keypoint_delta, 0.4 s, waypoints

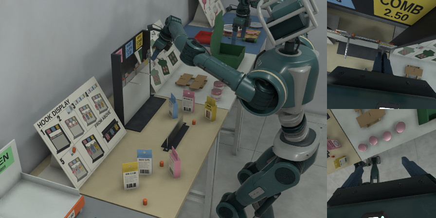R 387 752 1943, -5 100 3, 53 0 85, 110. L -41 797 1806, -44 88 17, 37 0 93, 4. Base. Camera 1056, 0 52 86, 100 -1 0

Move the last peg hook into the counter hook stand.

R500500500 L496497506496498496499498504 B500500500
